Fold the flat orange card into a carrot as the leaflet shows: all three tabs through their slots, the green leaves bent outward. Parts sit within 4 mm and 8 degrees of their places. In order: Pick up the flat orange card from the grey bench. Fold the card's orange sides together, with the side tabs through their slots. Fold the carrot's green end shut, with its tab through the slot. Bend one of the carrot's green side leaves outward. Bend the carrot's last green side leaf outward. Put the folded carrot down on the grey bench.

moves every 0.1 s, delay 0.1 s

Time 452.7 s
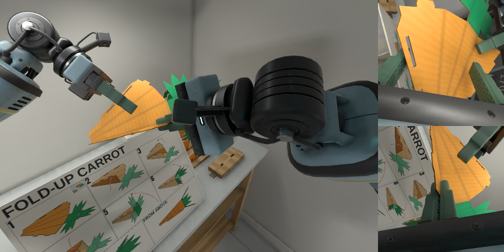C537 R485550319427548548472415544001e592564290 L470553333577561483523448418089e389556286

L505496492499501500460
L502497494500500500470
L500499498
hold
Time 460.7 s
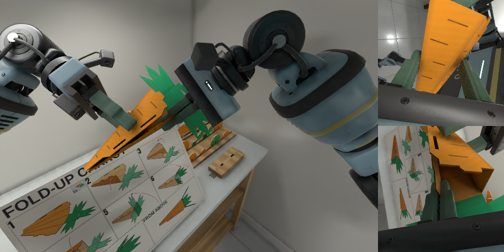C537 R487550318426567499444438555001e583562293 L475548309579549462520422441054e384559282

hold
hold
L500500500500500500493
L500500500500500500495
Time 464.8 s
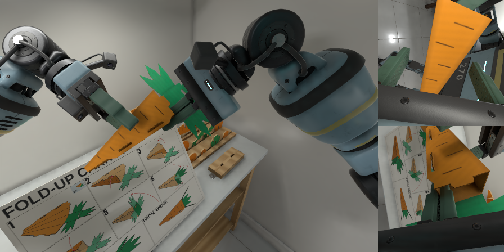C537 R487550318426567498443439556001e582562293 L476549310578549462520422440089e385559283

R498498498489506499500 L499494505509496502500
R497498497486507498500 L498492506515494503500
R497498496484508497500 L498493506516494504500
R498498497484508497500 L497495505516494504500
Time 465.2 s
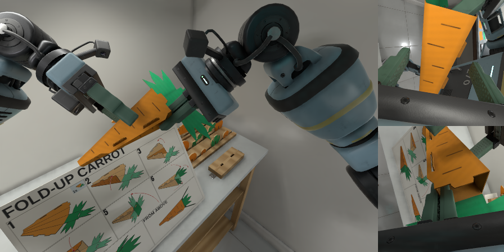C537 R486550317427568493448452571001e581560294 L475547312578556474526432431089e384557282

R498499498485508498500 L497496503516494504500
R498499497485508498500 L497496502516494503500
R498498497484508498500 L497497502516494503500
R497498497484508498500 L497498502516494503482
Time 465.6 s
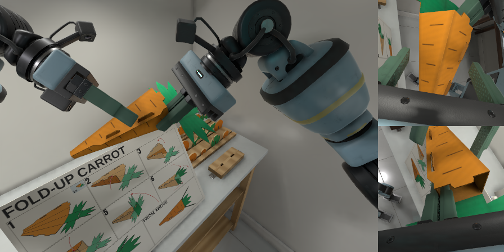C537 R485549315429569486456472586001e579559295 L474545313576564496536452420089e380553279

R497498497485508498500 L497498502516494503500
R498498497485508497500 L498499502516494503500
R498498497485508497500 L500500502516494503500
R498498498486507498500 L500501502514495502500e491495491
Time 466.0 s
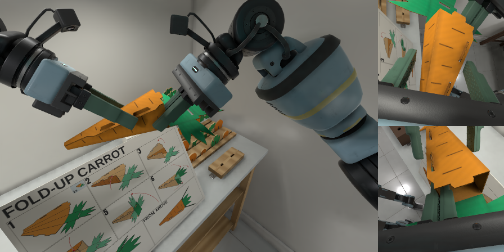C537 R484548314429567478467496594001e577558295 L473545314572566520546475415071e376550275

R498499498489505499500 L500502502511496501500
R499499499494504499500 L500501501507497501500
hold
L500500500
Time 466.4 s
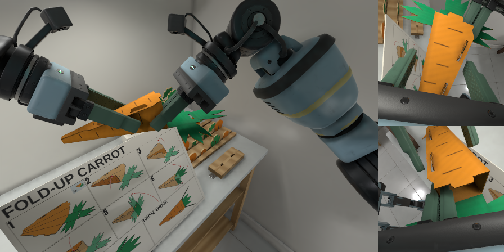C537 R483547313429565475474509596001e576557295 L473545315570564533551488415071e373549272

hold
hold
L500500501
L501500501500500499468
hold
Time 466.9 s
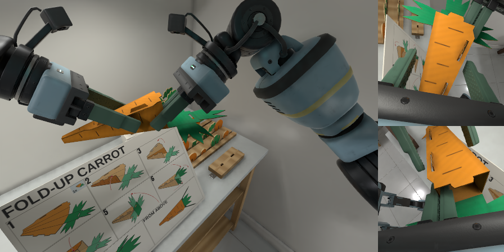C537 R483547313429565475474509596001e576557295 L473545315570563533551488415062e373549272

R500500500499500500500
L499500500
R500500500500500500525 L499500500500500500500
hold
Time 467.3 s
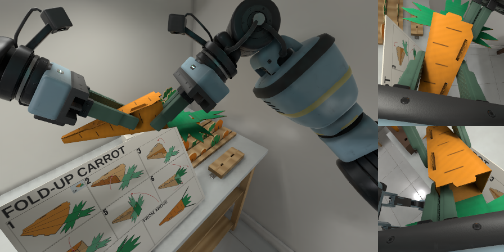C537 R483547313429565474474510596001e576557295 L473545315570563533551488415046e373549272

R500501500 L500500500
L500500500500500500490
R502499501
R512489505
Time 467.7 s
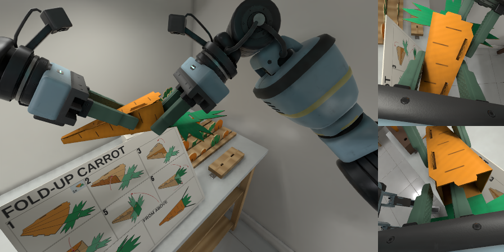C537 R483547313429565474474510596026e576557295 L473545315570563533551488415045e373549272

R524480508502500501500
R532481510507499503500 L502500499496499499500
R535488510511497505500 L504501498491498497500
R535494511513496506500 L505501498487498496500
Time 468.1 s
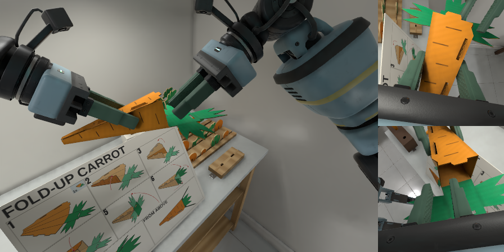C537 R494540317427565478473502596026e581555294 L474545315571564531551483416045e373549272

R535497512512496507500 L505501498484498495500
R534498512512497507500 L506501497482498495500
R533499512512497507503 L506501497482497495500
R531501512511497507500 L506501497483497495500
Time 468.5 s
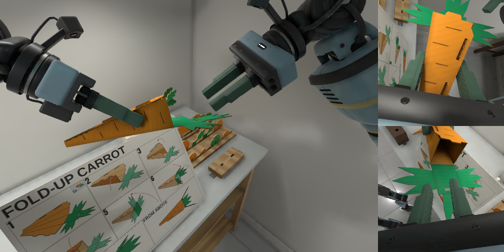C537 R509539322421560486469481593026e592558291 L476545313575564517552460425045e375550275

R527505511511497508500 L505501497483498494500
R521511508511497508500 L505501497482498494500
R516516503511498508500 L506501497482497495500
R513520499511498509500 L506501497483497495500
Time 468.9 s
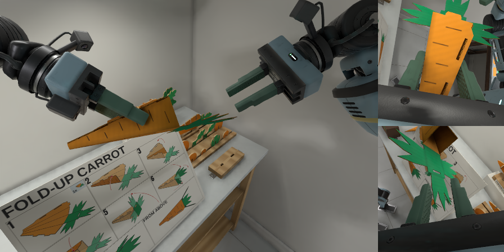C537 R520542326415552492468462587029e600565286 L478546312580560503550437441045e377552277

R512521496510498509500e512532482 L506501497484498495500
R509517495508499507500e509527484 L504501498487498496500
R507512495506500505500 L503501498490498497500
hold
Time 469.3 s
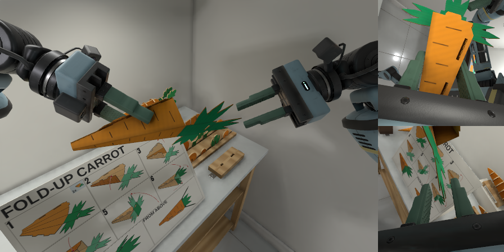C537 R525550324409542497473445579029e606579277 L481546311584554493547422459045e379555278

R501502499
hold
R500501500500500500500
R499501500500499500500
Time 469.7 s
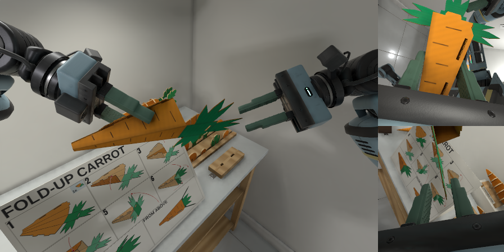C537 R525551324409541498473445579029e607580276 L481546311584554492547421460045e379555278

R491503501498498499500
R483506502496498499500
R480508501497499499500
R481509500498499499500
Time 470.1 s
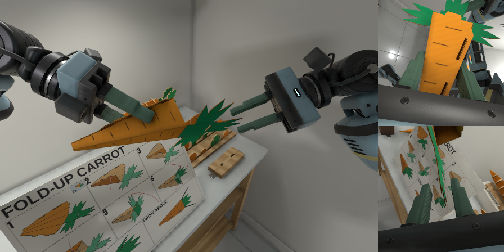C537 R520553324410542494470448580029e603580279 L481546311584554492547421460045e379555278

R485507499
R489505499500500500500
R494502499
hold
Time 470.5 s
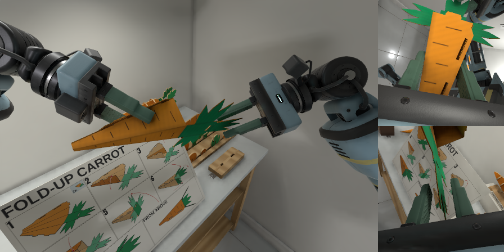C537 R515555324410543493470449580029e600581280 L481546311584554492547421460045e379555278

R500500500
R500500500500500500471
hold
hold
hold
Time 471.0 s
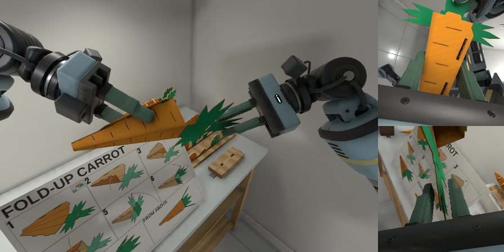C537 R514555324410543493470449580015e600581280 L481546311584554492547421460045e379555278

hold
hold
R499499501500501501500
R494494508498506503500
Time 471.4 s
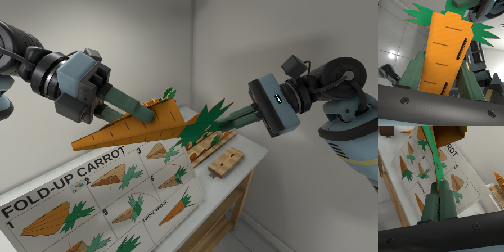C537 R514555324410543493470449580001e600581280 L481546311584554492547421460045e379555278

R488488515495511505500
R481486515494514507500
R476486510494514507500
R474487503495514507500
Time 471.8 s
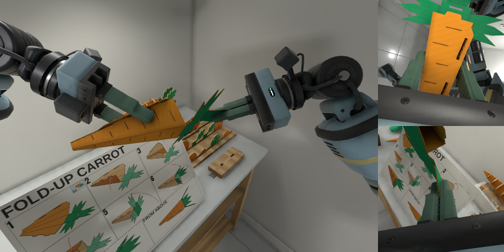C537 R509550329406535506488453587001e598581281 L480546311584554492547421460045e379555278

R473489498495513506500 L501499500500500499500
R475492495496511506500
R478495493497509505500 L500500501
R484498493497507503500
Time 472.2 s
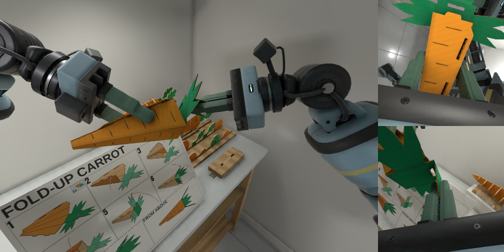C537 R499546329406528519506458591001e595582282 L481546311584554492547421460045e379555278

R488499493497506503500
R493500495497509504500
R498500496496510505500
R499500498500500501500
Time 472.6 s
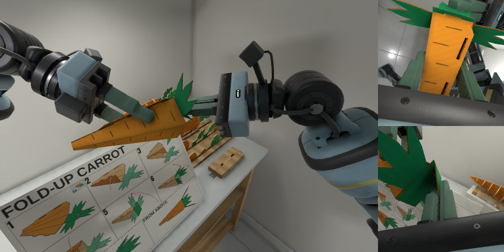C537 R493546326408524531522465591001e595585281 L480546311584554492547421460045e379555278

R500499501505489496500
R499499503506484493500
R499499503507484492500
R499498503507484493500
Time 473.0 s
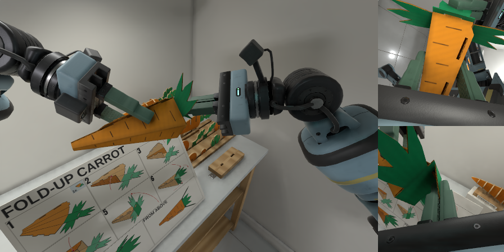C537 R493545326406527522510460591001e594582283 L481546311584554492547421460045e379555278

R499498503507483493500 L501500500499500500500
R499498503507483492500
R499499503507484492500
R498499502507484493500 L500500500
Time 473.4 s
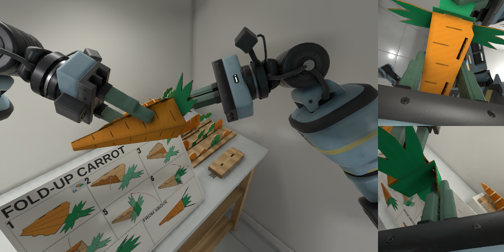C537 R493544328408538500479451585001e587573289 L481546311584554492547421460045e379555278

R498498502507484492500
R498498503507484492500
R497499503507484492500
R497499502507484492500
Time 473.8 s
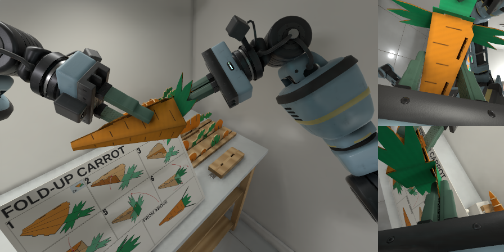C537 R493544329414548484458447574001e581566293 L481546311584554492547421460045e379555278

R497498502507485493500
R498499502506488494500
R498499501504492495500
R499500501503496497500
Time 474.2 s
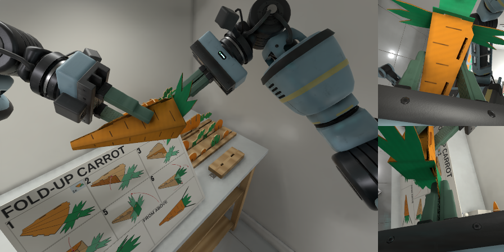C537 R492543330424558471438447557001e573555296 L480546311584554492547421460045e379555278

hold
R500501500501500500500
hold
R499500500500501500529
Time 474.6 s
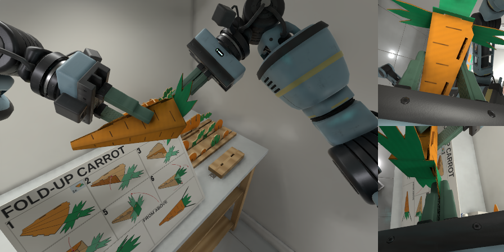C537 R492543330427560469434447553001e571553296 L480546311584554492547421460045e379555278

hold
hold
hold
R503498502
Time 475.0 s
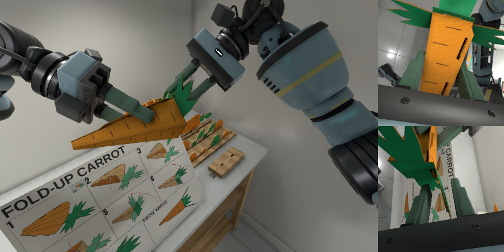C537 R492543330426560469434447554030e571553296 L481546311584554492547421461045e379555278

R515487508
R528476512501500500500
R529478508504503503500
R522486501507505506500 L500500500500499500500
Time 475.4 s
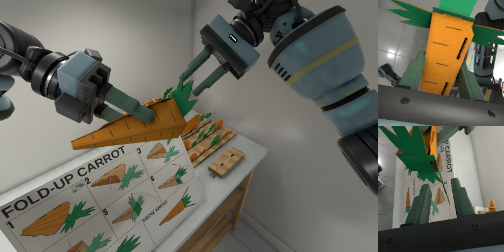C537 R499536333426560471435446553030e572549296 L481546311584554492547421461045e379555278

R512496498508505508500 L501499502497496499500
R504502497508503510470 L502497504493492497500
R501506498507502510500 L502497505490489496500
R502505499505502510500 L502496506489487495500
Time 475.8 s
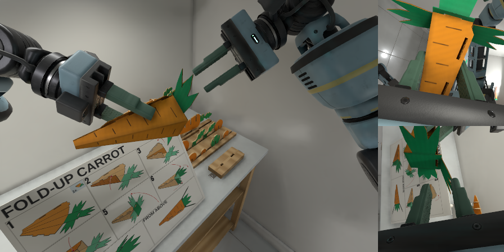C537 R504535333416552484448431549014e584558293 L481545312587550496547416473045e378555277

R503503500505502510500 L502496506489487495500e493496493
R505502500505502511500 L502496506490487496500
R506501500504502511500 L502496506490487496500
R507501502503503511500 L503497505489487495500
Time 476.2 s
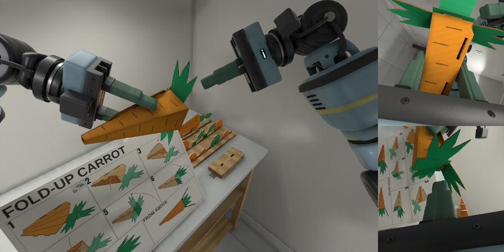C537 R506537333408539490461420546000e588567290 L482544315589544506545411496045e375554274

R507498502503503511500 L503496506489487495500
R506497502503503511500 L502496506489487496500
R501495503502504511500 L502496505490488496500
R494493503501505511500 L502496505490487495500
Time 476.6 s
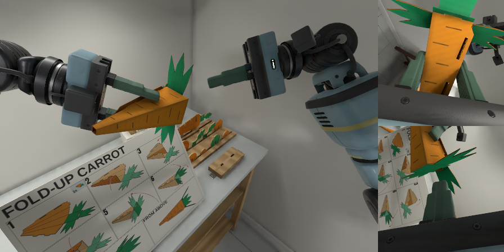C537 R508535334403525495475413544000e590573288 L483542317590540516538409517045e374553273

R486491501501505510500 L502495506489487495500
R481490500501505510500 L502496506489487496500
R479489499501505510500e486515498 L503496506490487496500
R481490497500506510500 L502497506490488496500
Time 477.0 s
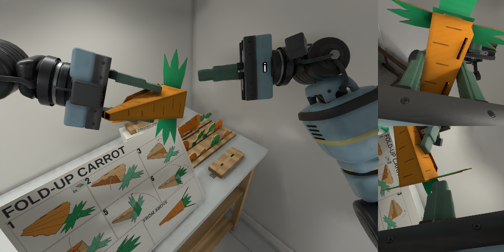C537 R501531334400508504495410544000e586581286 L485540320588538528525412540045e373549272

R485491497500505508500 L502497504491490496500
R490493498500504505500 L501498503493493497500
R495496499500502503500 L501498502497496498500
hold
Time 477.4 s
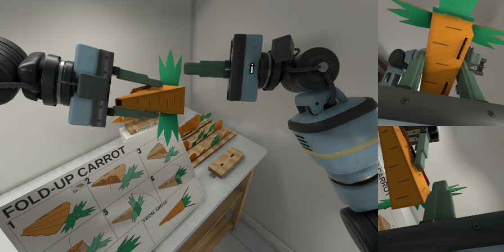C537 R496528333400499509505410544000e584584286 L485539322587537534516415551045e373548272

R500500500
hold
R499500500
R491499504500500499500
R483498509500500498500
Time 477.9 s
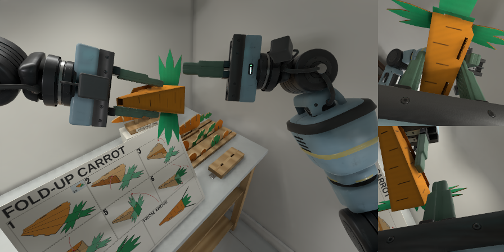C537 R496528333400499509505410544000e583585285 L485539322586536535515415551045e373547272

R487500516
R497504522
R505511524
R508517522
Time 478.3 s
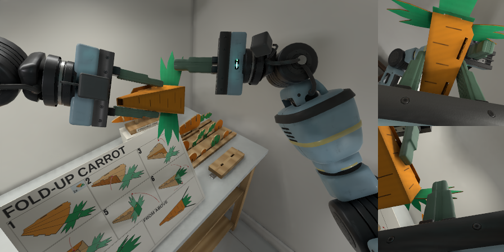C537 R492529341400500509504410544000e579581288 L485539322586536535515415551045e373547272

R507524516
R505528508
R502530498
R500528492
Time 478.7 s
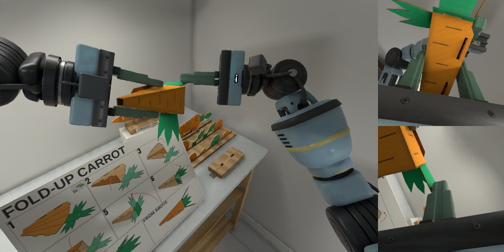C537 R494539346400500509504410544000e578585287 L485539322586537535515415551045e373547272

R499519491
R499510493
hold
R499499501
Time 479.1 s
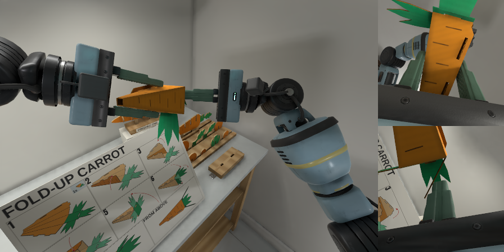C537 R494546343400500510504410544000e580591283 L485539322586537534515415551044e373547272

R500487507
R501475512
R500469508
R501471500
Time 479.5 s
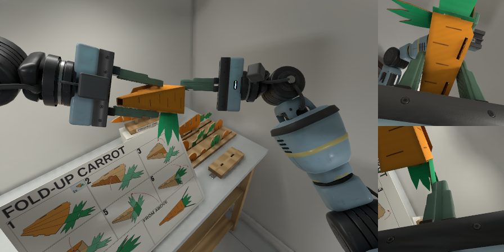C537 R494538346400500509504410544000e578584287 L485539322586536535515415551044e373547272

R510480494
R519493490
R515512485
R506528481
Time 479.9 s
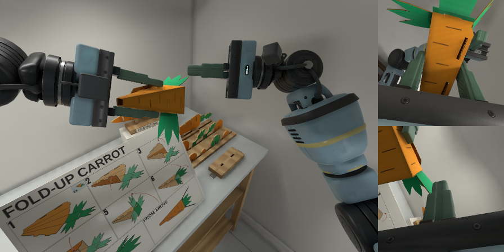C537 R499533343400501510504410544000e581583287 L485539322586536535515415551044e373547272

R501535478
R500535477e507531478
R498531474
R494526470
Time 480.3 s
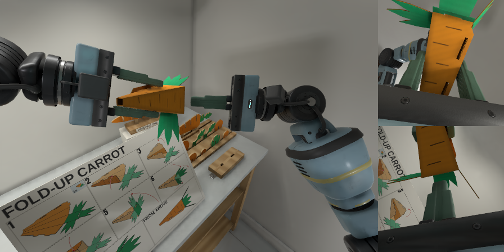C537 R499549332400500510504410544000e587598276 L485539321586536535515415551044e373547272

R489519465
R485513466500499500500
R481508482
R481506500
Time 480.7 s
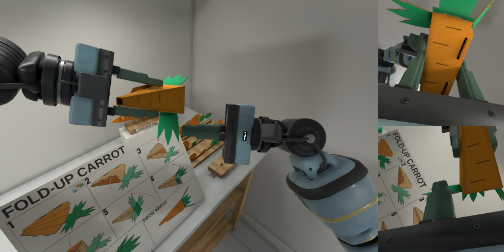C537 R494555320400500509504410543000e589604270 L485539321586536535515415551044e373547272

R487510512
R497515518
R504513523
R508507528
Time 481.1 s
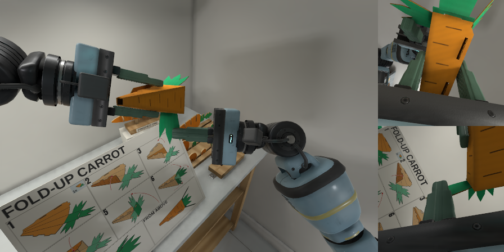C537 R491561327400500509504410544000e584605271 L485539322586537535515415551044e373547272

R508497529
R507489527
R504481522
R502476516
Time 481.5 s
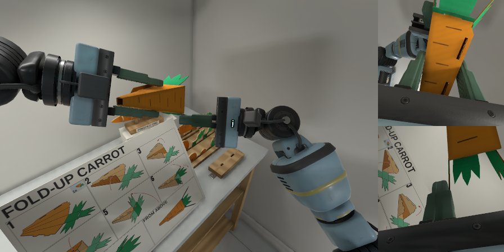C537 R494557338400500509503410544000e581599277 L485539321586536535515415551044e373547272

R501480509
R500488504
hold
R499501499
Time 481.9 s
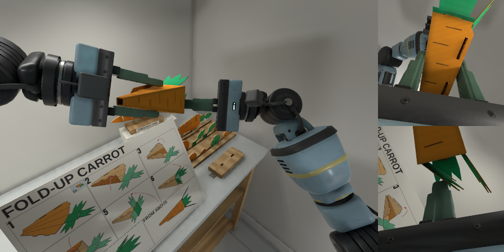C537 R494551341400501509503410544000e580594281 L485539321586536535515415551044e373547272

R499514494
R499525489
R498525482
R499518477
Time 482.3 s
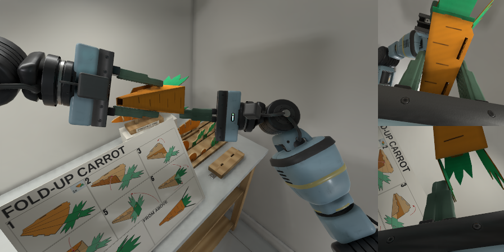C537 R493558337400500509504410544000e581598277 L485539321586536535515415551044e373547272

R509508481
R519500488
R522490499
R519483509
